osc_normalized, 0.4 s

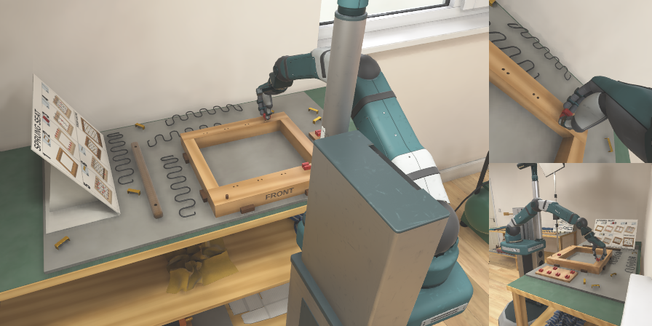R 42 732 85, 0 -1 -100, 0 100 -1, 17, tips 15 30 125, 21 62 126, 4 62 125. Base. Camera -474 -414 830, 28 74 -61, 93 -36 -1

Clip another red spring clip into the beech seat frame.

[0.000, 0.003, -0.022, -0.001, -0.001, -0.003, 0.95, 0.000, 0.000, 0.000, 0.000, 0.000, 0.000, 0.000, 0.000, 0.000, 0.000, 0.000, 0.000]
